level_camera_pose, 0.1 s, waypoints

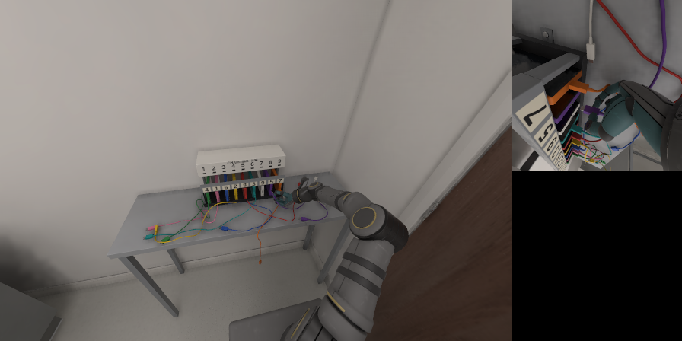R 83 588 595, -92 1 40, -1 100 -4, 3, tips 15 27 91, 18 48 92, 6 38 53. Base. Camera 1504, 0 59 81, 100 0 0
R521647399408501540499600496003t500500500i500500500m500500500 B500500500

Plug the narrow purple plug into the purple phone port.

R521647399408500540499600496000t501508496i499493496
